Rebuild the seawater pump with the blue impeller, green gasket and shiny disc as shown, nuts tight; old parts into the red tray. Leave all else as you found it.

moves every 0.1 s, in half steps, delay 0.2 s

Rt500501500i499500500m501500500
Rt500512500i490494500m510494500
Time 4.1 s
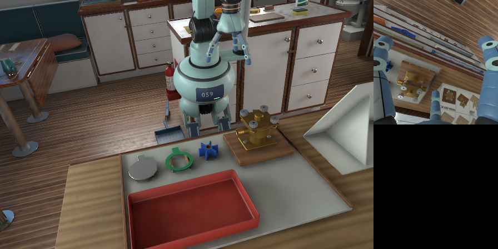C534 R531590487499600500599501515142t500418647i571541647m429541647e515497566

hold
Rt500511499i491495499m509495499
Rt500507499i491495499m509495499
Rt500506500i490495500m510495500
Rt500505500i490494500m510494500
Rt500506500i489494500m511494500
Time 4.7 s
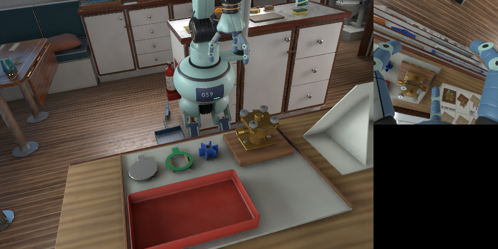C534 R531590487499600500599501515119t500432646i558534647m442534647e515497566

Rt500507500i490494500m510494500
Rt500508500i490494500m510494500 B502498501
Rt500508500i490494500m510494500 B507494502
Rt500508500i496497500m504497500 B514488504
Rt500509500i496497500m504497500 B521481506
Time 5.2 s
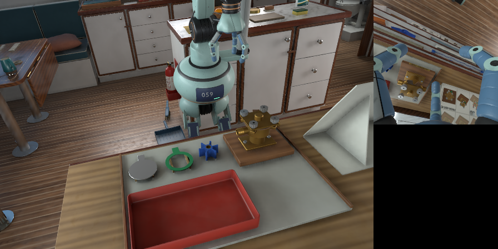C534 R531590487499600500599501515089t500442647i543525647m457525647e514497565

Rt500510500i497498500 B527475508
Rt500503500i494497499m506497499 B532471510
Rt500516497i477487493m523487493 B536469511
Rt500504499i495497499m505497499 B537467511
Rt500518496i484491495m516491495 B538466511
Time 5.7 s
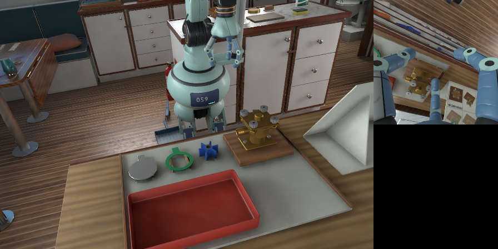C534 R524590474499600500598501518069t500455647i536520646m464521646e506497552

Rt500496501i512507503m488507503 B537467511
Rt500495502 B535469510
B530473509
B526477508
B519483506
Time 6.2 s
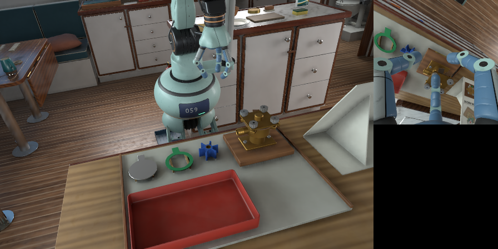C534 R514590451499600500598501522055t500462646i529517645m470517645e492497529

B512489504
B505495502
hold
hold
hold
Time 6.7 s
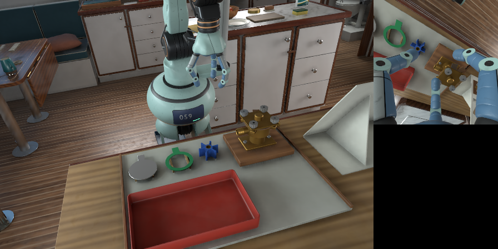C534 R509590440499600500597501524066t500459647i535520646m465520646e486497518

hold
R507504496500508500500t500505500i496498501m504498501
R515510494500518500500t500512500i490494501m510494501
R520514491500542500500t500512500i490494500m510494500
R522514490500568500500
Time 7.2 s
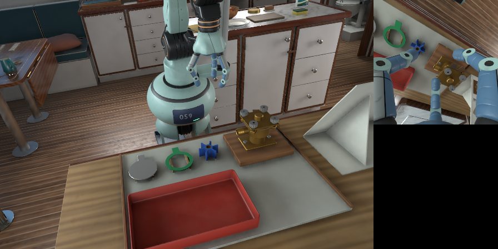C534 R510590440499600500598501521065t500460647i535520646m465520646e487497518

R522514490500588500500t500511497i486492495m514492495
R521514493500598500500t500504500i496498500m504498500
R518512492500604500500t500512496i486492495m514492495
R517510493499606498500t500498501i502501502m498502502
R517510493499606498500i503502501
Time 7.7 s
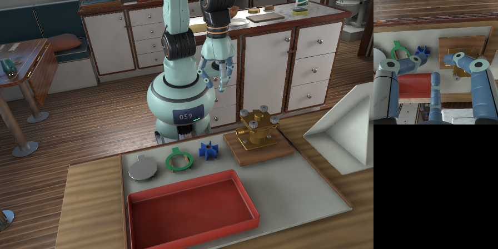C534 R516594438499600500591501458030t500476645i520511645m480511645e488498512

R517510493500606500500i507504503
R518510492500606500500m496502501
R517512493500606500500
R517512493499606498500m499500500
R517510493499604498500
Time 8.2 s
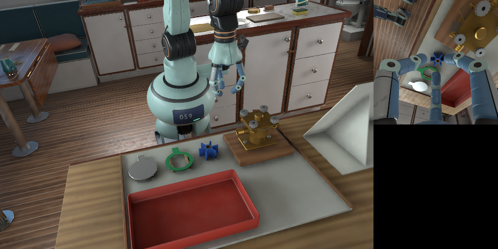C534 R520597436499600500514500401034t500475646i522513646m479513646e490499508

R517510493500606500500
R517512493500606500500
R517512493500606500500
R518510495500606500500
R519510494500604500500
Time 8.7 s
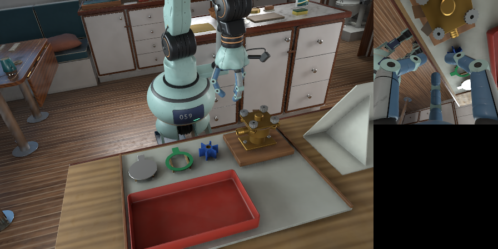C534 R525600434499600500425499434036t500474646i522513647m478513646e492500504

R518512492500604500500
R520514491500594500500
R522516490500580500500
R522514490499554498500
R518510492499528498500
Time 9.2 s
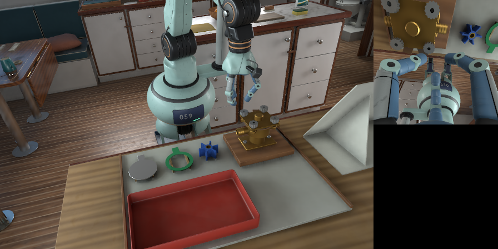C534 R530603432499600501403499523036t500474646i522513647m478513646e495502500

R510506497500512500500
hold
hold
hold
R500508500
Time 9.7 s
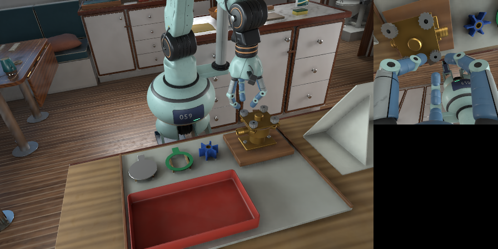C534 R534605430500600500413500549036t500474646i522513647m478513646e497503497

R500520500
R502532499
R502536499
R500530500
R498520501
R500508500
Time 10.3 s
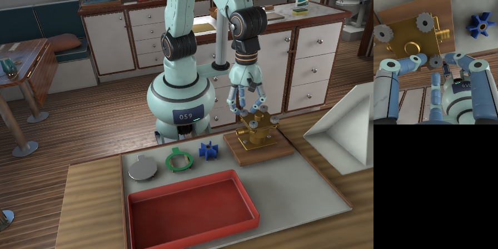C534 R534610430500600500413500549036t500474646i522513647m478513646e499504495

hold
hold
R500500500500498500500t500511500i489494500m510494500
hold
R500500500500496500500t500508500i492496499m508496500
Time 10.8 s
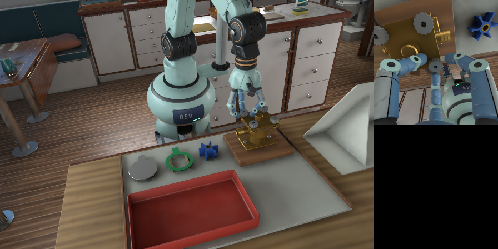C534 R534614430500600500413500549035t500475646i522513647m478513646e499505494

R500500500500494500500t500503498i495497497m504497497
R500500500500490500500t500507495i490494493m511494493
R500500500500478500500t500513493i484490489m517490489
R500500500497454499500
R500498500497428499500i485490491m516492491
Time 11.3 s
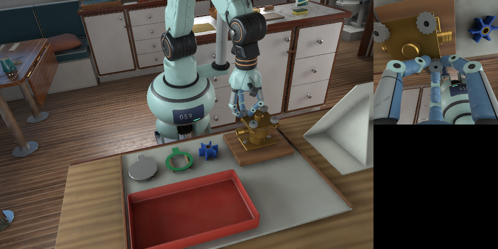C534 R534614430500600500409500542019t500482646i514509646m484508646e499505494

R500498500500408500500i486490491m517493491
R500498500500392500500m517494491
R500498500500384500500
R500498500500384500500
R500498500500384500500
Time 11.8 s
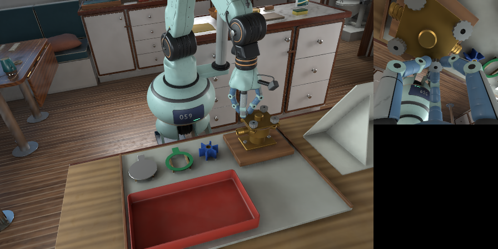C534 R534614430500600500407500464018t500483646i514509646m484507646e499505494

R499498498499384498500
R499498498499382498500
R500498500500382500500i487489491
R500498500500382500500
R499498498499382498500
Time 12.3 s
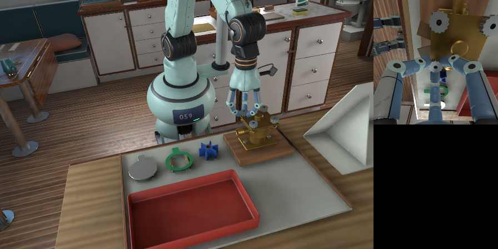C534 R534614430500600500489500401018t500483646i514509646m485507645e499505494

R500498500499384498500
R502498499498384501500
R502498499498382501500
R500496500500384500500
R500498500500384500500
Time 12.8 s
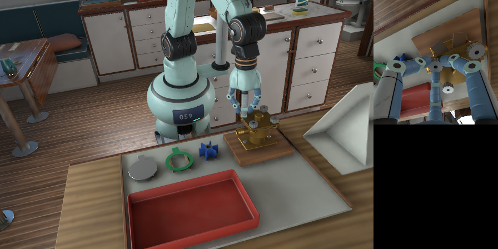C534 R534614430500600500584500445018t500483646i515508646m485508645e499505494

R500498500499382498500
R500496500499384498500i485490491m515494492
R500498500498384501500
R500498500498384501500
R500496500500384500500
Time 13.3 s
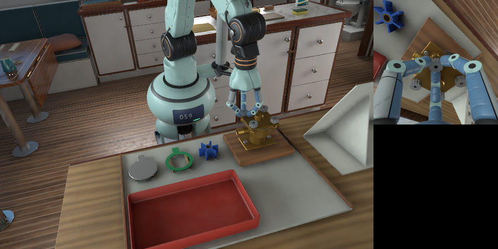C534 R534614430500600500587500549018t500483646i515508646m486508645e499505494

R500498500500398500500
R500498500499416498500
R500496500499452498500
R500498500500484500500
R500498500
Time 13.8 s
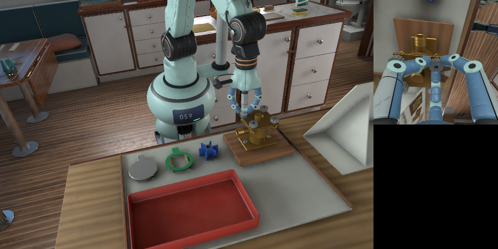C534 R534614430500600500515500599018t500483646i515508646m486508645e499505494

hold
R500498500500500500500
hold
Rt500506497i492495496m508496496
R500496500500502500500t500501500i499500500m501500500
R500496500500520500500t500498500i502501500m498501500
R500494500500550500500t500496500i503502500m497502500
R500492500500576500500i503502499m497502499
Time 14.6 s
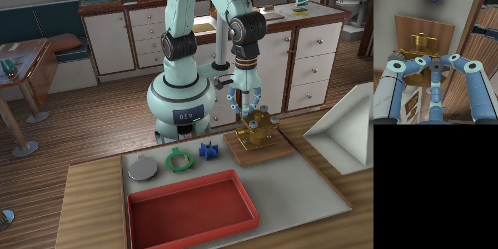C534 R534614430500600500514500599020t500482646i516509647m485509646e499505494

R500492500500596500500
R500494500502606499500t500499500
R500496500502608499500t500498500i502501500m498501500
R500498500501608502500m498501501
R500500500501608502500t500498501i501501501
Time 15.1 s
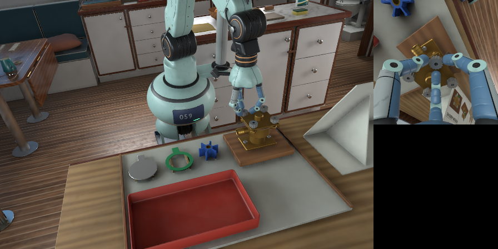C534 R534612430501600500582500558028t500479646i519511646m482511645e499504495

R500502500500608500500
R500500500502612499500m499500501
R500500500502608499500t500499500
R500500500500610500500
R500500500500610500500
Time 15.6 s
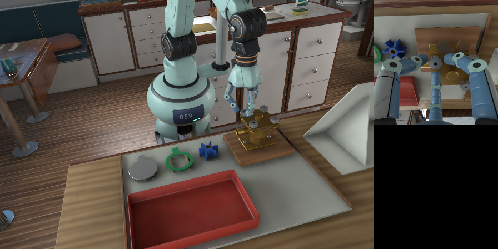C534 R534612430500600500592500460032t500476647i521512647m479512647e499504495

R500500500500610500500
R500500500502608499500
R500500500502610499500
R500500500500608500500
R500500500501608502500
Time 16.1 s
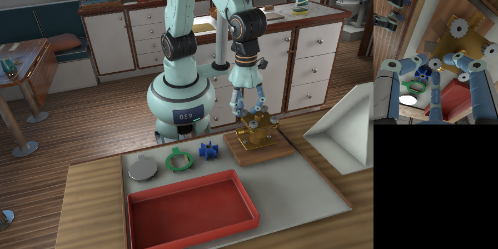C534 R534612430500600500513500401033t500475647i521512647m479512647e499504495

R500500500501610502500
R500500500500610500500
R500500500500608500500
R498500501500610500500
R500504500500610500500
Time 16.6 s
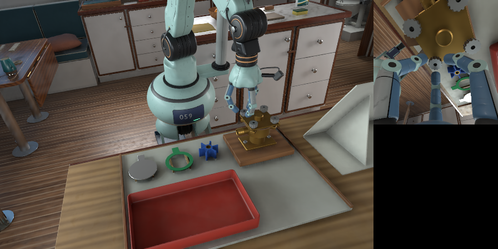C534 R534612430500600500422500437033t500475647i521512647m479512647e499504495

R500506500500610500500
R500508500500602500500
R500508500500588500500
R500504500500562500500
R500502500500528500500
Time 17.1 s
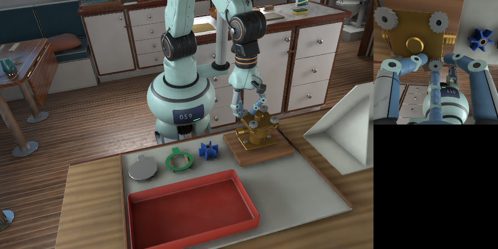C534 R534613430500600500405500530033t500475647i521512647m479512647e499505494

hold
R500500500500500500500
hold
Rt500511500i491494500m510494500
R500500500500498500500t500503499i495497498m505497498
Rt500504500i496498500m504498500
R500500500500496500500t500503500i499499499m502499499
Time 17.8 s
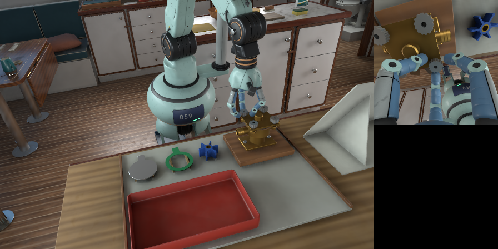C534 R534614430500600500413500548030t500477647i520511647m480511647e499505494

R500500500500492500500t500507498i492495497m509495497
R500500500500486500500t500512495i485492492m516491492
R500500500500466500500t500514493i481489490m519489489
R500500500500440500500
R500498500500416500500i483490490
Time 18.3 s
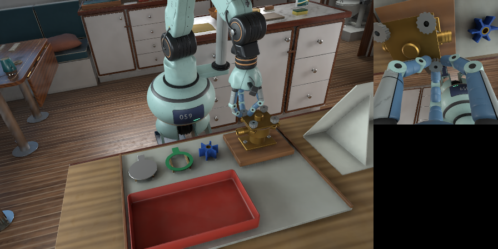C534 R534614430500600500410500543019t500483646i515509646m485509647e499505494

R501498502500398500500i484491491
R501500502500388500500
R500498500499384498500
R498498501499382498500
R498498501500382500500
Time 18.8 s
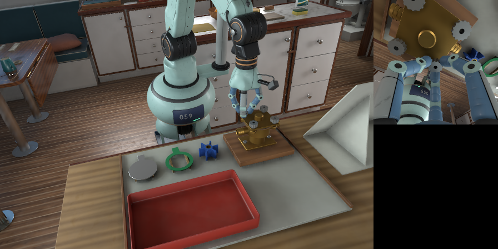C534 R534614430500600500406500465018t500484646i514508646m484508647e499505494

R500498500500382500500
R500498500500382500500
R498498501499384498500
R497498499499382498500
R499498498498384501500
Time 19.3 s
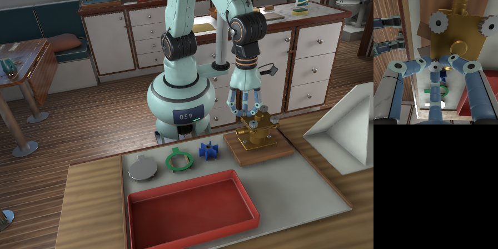C534 R534614430500600500488500401018t500483646i514508646m484508646e499505494

R499498498498384501500
R499498498500382500500
R499498498500382500500m519491489
R499498498500384500500
R501498497499382498500
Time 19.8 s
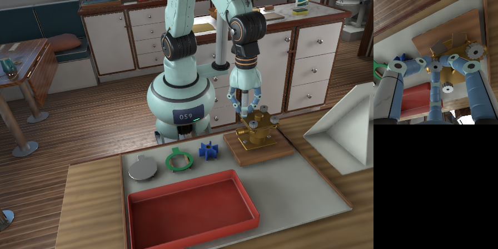C534 R534614430500600500583500445018t500483646i515508646m485508646e499505494

R501498497499382498500
R501498497497384499500
R501498497498384501500
R502498499498382501500
R502498499500390500500
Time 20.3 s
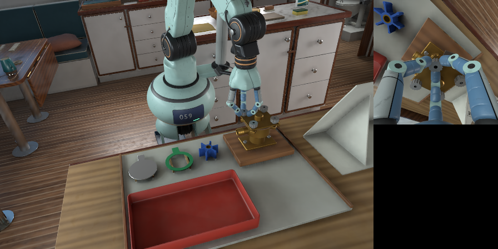C534 R534614430500600500587500548018t500484646i515508646m485508646e499505494

R502498499499404498500
R502498499499434498500
R502498499500470500500
Ri482492490m518491490
hold
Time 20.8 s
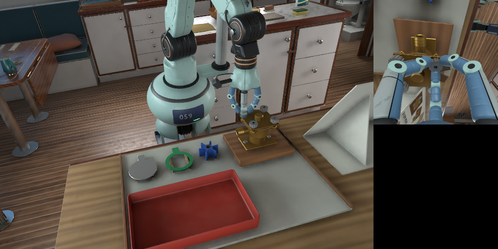C534 R534613430500600500520500598018t500484646i515508646m485508646e499505494

hold
Rt500506497i491496495m510495495
R502498499500508500500t500499500i500499500m501500500
R502496499500536500500t500498500i502501500m498501500
R502494499500564500500t500496500i503501500m496502500
R500492500500588500500t500494500i504503499m495502499
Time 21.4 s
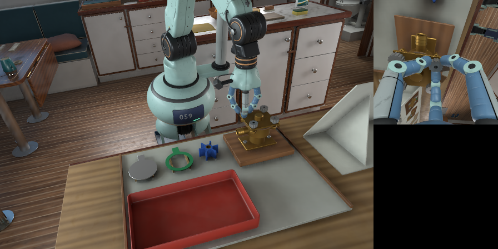C534 R534613430500600500513500599018t500483646i515508646m485509647e499505494

R500492500500604500500i504504499m495502499
R500496500500608500500i503503500m497501500
R500498500500610500500
R500500500500610500500
R500500500502608499500
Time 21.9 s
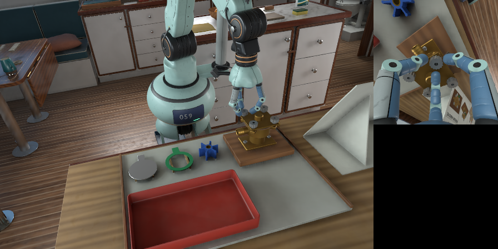C534 R534612430500600500576500566031t500477646i521511646m480512646e499504495

R500500500502608499500
R500500500503608501500
R500500500501610502500
R500500500500608500500
R500500500500608500500
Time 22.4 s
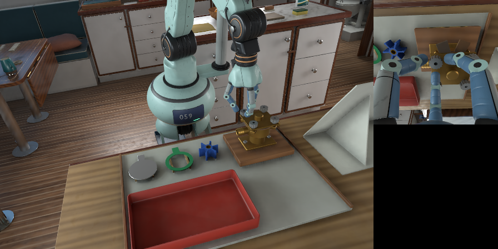C534 R534612430500600500591500460033t500476646i521512646m479512646e499504495

R500500500500610500500
R500500500500608500500
R500500500502610499500
R500500500502608499500
R500500500500610500500
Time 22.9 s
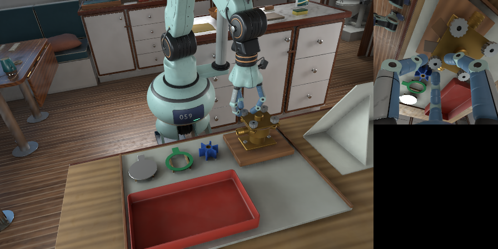C534 R534612430500600500523500403033t500476646i521512646m479512646e499504495

R500500500500608500500
R500500500500610500500
R500500500500610500500
R500502500500608500500
R500504500500610500500
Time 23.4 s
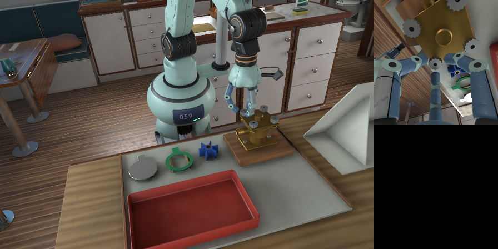C534 R534612430500600500422500438033t500476646i521512646m479512646e499504495

R500508500503608501500
R500508500503594501500
R500506500500578500500
R499502503498544501500
R499500503500514500500
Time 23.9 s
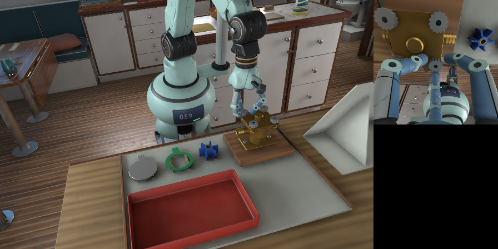C534 R534613430500600500405500531033t500476646i521512646m479512646e499505494

R500500500500502500500
hold
hold
Rt500505500i495497500m505498500
R500500500500498500500t500503500i498499500m502500500
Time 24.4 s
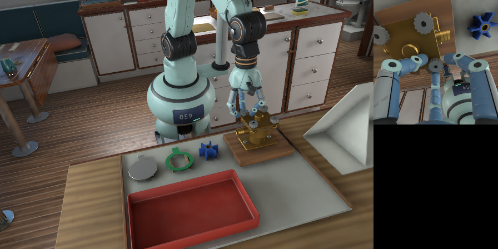C534 R534613430500600500413500549033t500476646i521512646m479512646e499505494

R500500500500496500500t500505498i493496497m508496497
R500500500500494500500t500504500i496498500m504497500
R500500500500488500500
R500500500500478500500t500497501m498501501
R500502500500454500500t500502498i496498497m505497497
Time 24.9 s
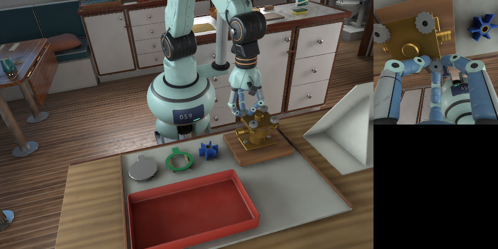C534 R534613430500600500411500545022t500482646i516509646m483510646e499505494

R500502500500430500500t500508496i490494494m512494494
R502500499500406500500t500512495i487491492m516492492
R502498499500390500500t500512495i486490492m515492492
R500498500499384498500
R500498500499384498500t500510495
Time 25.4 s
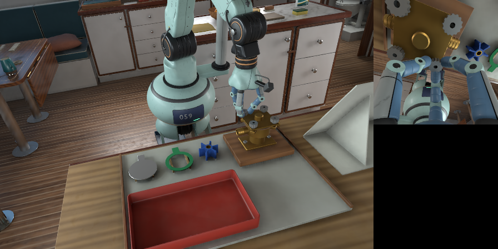C534 R534613430500600500401500485018t500483645i514510645m485509645e499505494

R500498500500384500500
R500498500500384500500
R500498500500382500500
R500498500499382498500
R500498500499384498500
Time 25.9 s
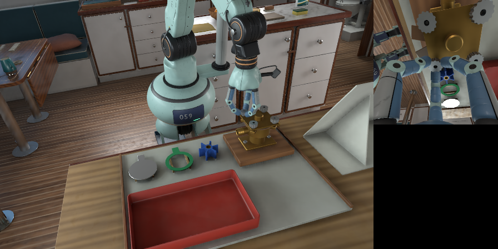C534 R534613430500600500468500405018t500483645i513510645m485508645e499505494

R500498500500384500500
R500498500498384501500
R500498500498384501500
R500498500500384500500
R500498500500384500500i488490492
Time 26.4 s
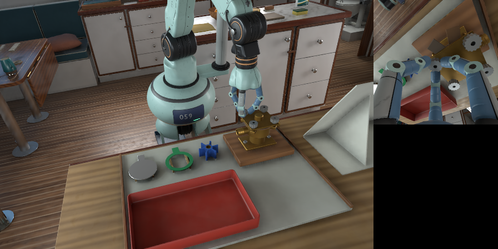C534 R534613430500600500561500421018t500483645i514510645m486508645e499505494

R500498500500384500500
R500498500500384500500
R499498498499384498500
R499498498499382498500
R500498500498384501500
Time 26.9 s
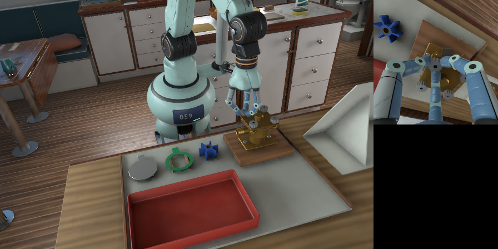C534 R534613430500600500596500528018t500483645i514509645m486508645e499505494

R500498500498386501500
R499498498500398500500
R499498498500418500500
R499498498500452500500
hold
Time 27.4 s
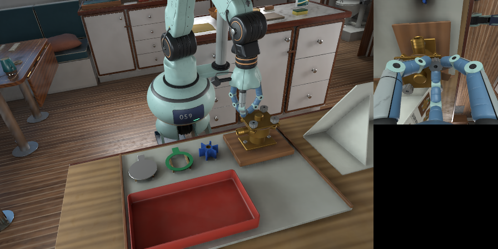C534 R534613430500600500526500597018t500483645i514510645m486509645e499505494

hold
hold
Rt500505497i493494496m507495496
R499498498500508500500t500501500i499500500m501500500
R499496498500536500500t500498500i502501500m498501500
R499494498500566500500t500496500i503502500m497502500
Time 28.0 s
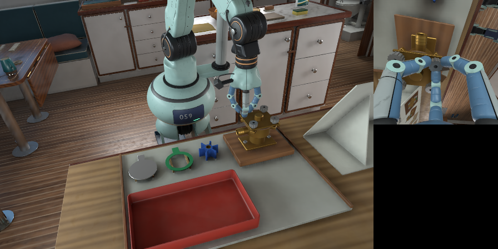C534 R534613430500600500513500599018t500483645i514510645m486509645e499505494

R500492500500588500500
R500492500500602500500t500498500
R500494500500610500500t500499500i502501500m498501500
R500498500500610500500t500498501i503500501m497501501
R500500500502608499500i503500501
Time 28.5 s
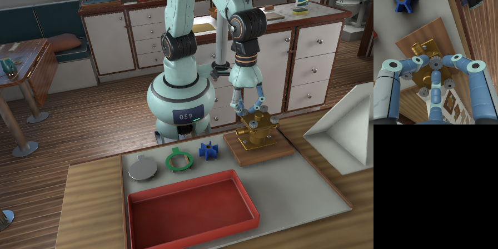C534 R534611430500600500576500565026t500479645i517512646m482511646e499504495

R500500500502608499500t500498501
R500500500500610500500
R500500500501610502500m499500500
R500500500503608501500t500499500
R500500500500608500500
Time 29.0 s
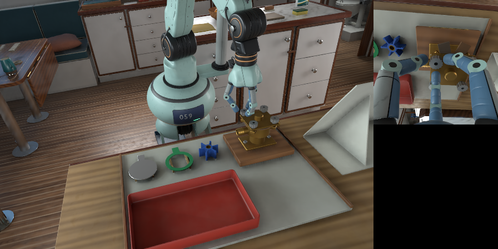C534 R534611430500600499598500479031t500477646i520512646m480512647e498504495

R500500500500610500500
R501500502500610500500
R500500500500610500500
R500500500500608500500
R500500500502608499500
